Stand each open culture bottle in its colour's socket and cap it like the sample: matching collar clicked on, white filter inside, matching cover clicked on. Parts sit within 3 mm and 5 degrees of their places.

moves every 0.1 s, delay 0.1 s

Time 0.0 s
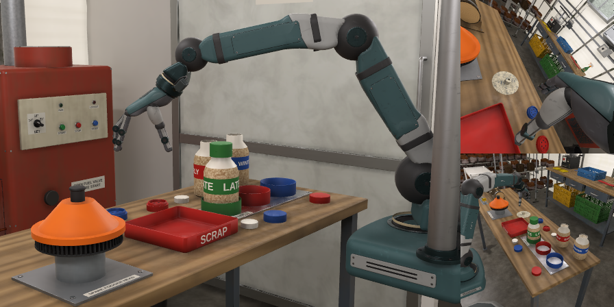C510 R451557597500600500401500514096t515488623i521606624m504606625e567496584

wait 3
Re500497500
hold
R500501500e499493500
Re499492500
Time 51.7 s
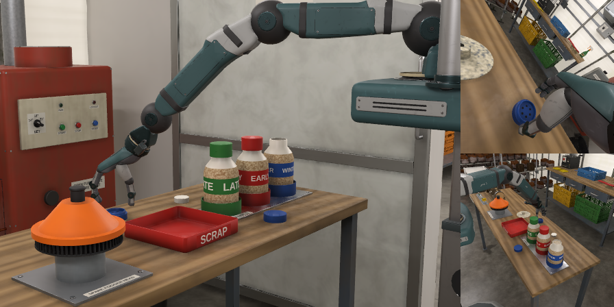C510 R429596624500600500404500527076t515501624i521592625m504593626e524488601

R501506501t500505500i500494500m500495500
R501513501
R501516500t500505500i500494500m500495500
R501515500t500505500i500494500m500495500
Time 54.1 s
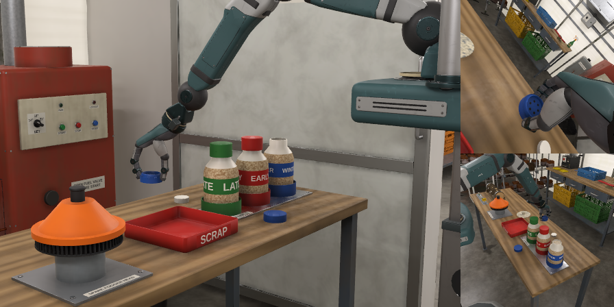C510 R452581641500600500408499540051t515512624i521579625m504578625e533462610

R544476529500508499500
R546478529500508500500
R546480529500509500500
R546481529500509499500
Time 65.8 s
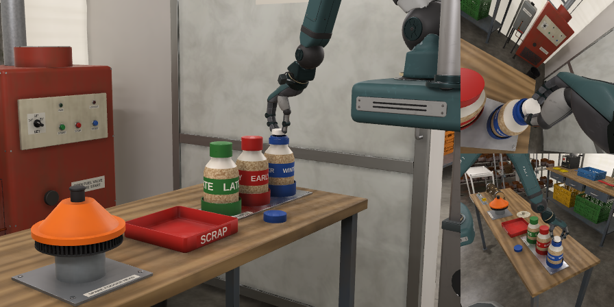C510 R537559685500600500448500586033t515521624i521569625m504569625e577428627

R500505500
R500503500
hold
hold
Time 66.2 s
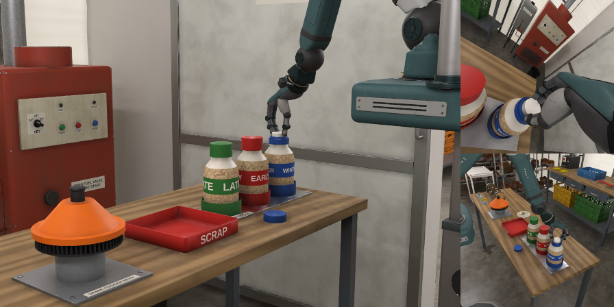C510 R537561685500600500448500586033t515521624i521569625m504569625e576430628

hold
Rt501505499i500496499m500499499
Rt501500500i500499500m500499500
Rt500498500i500502500m500502500
Rt500496500i500504500m500505500
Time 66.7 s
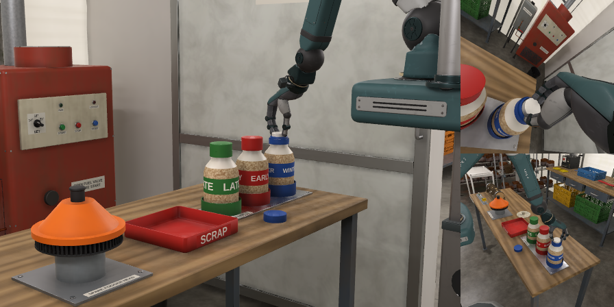C510 R537561685500600500448500586034t515520624i521570625m504569625e576430628

Rt500490500i500512500m500513500
Rt500481500i500522500m500521501
Rt500485500i500518500
Rm500510500
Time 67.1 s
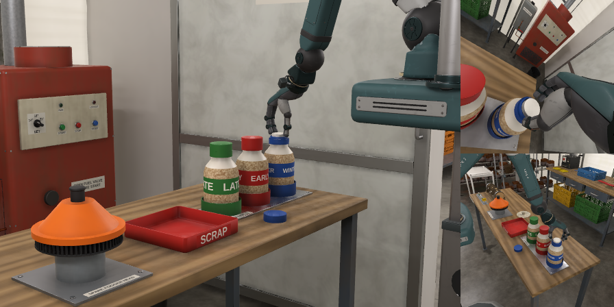C510 R537561685500600500448500586057t515510625i521582626m504582625e576430628

hold
hold
hold
hold
R499495499
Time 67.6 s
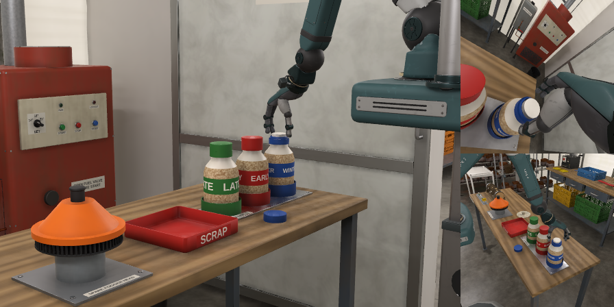C510 R537561685500600500448500586076t515501624i521592625m504592625e576430628

R499487498
R496480490500498500500
R491478477500495500500
R486478465500493500500
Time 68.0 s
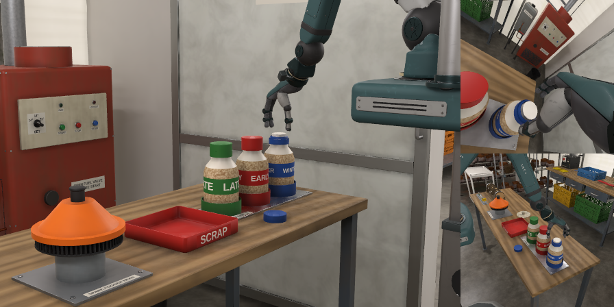C510 R536555682500600500447500585076t515501624i521592625m504592625e577426624

R484480455500491500500
R486487449500490500500
R490497446500490500500
R492506446499490500500
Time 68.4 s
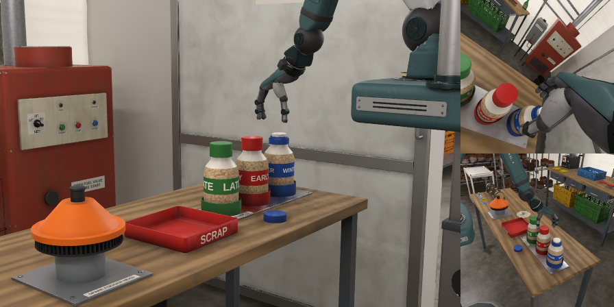C510 R530548663500600501436499577076t515501624i521593625m504592625e579419612

R492512446499489500500
R493521449499489500500
R495531454499490500500
R497540460499491500500
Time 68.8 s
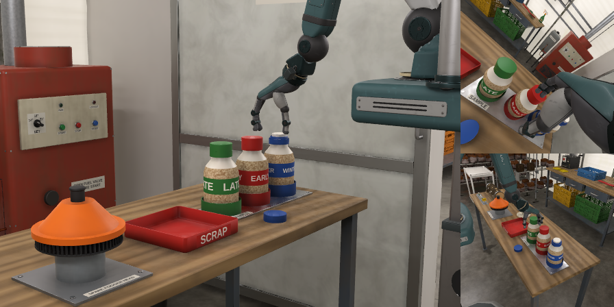C510 R528555642500600501425500566076t515501624i521593625m504592625e575418607

R499544465500492500500
R501547468500493500500
R502548471500494500500
R502549475500494500500
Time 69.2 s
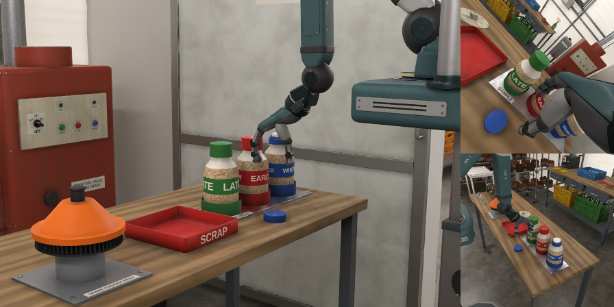C510 R528574628500600500418500557076t515501624i521593625m504592625e558430612

R502548479500495500500
R502542485
R501532492500499500500
R500519497
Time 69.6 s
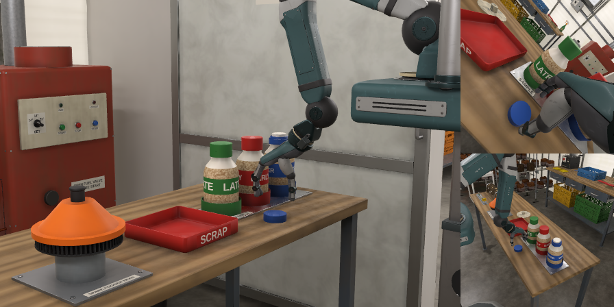C510 R529593620500600500414500552076t515501624i521593625m504592625e542451617

R500508499500500500500
hold
hold
hold
hold
